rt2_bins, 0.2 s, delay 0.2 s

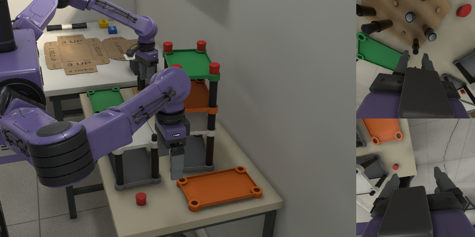R 400 -300 221, 0 0 -100, 0 -100 0, 94. L 529 395 141, 0 0 -100, 34 -94 0, 38. Base. Camera 137 -1114 821, 29 83 -49, 95 -32 1

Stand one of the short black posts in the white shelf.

0 128 128 128 128 128 128 0 128 128 118 128 128 128 152 128 128 128
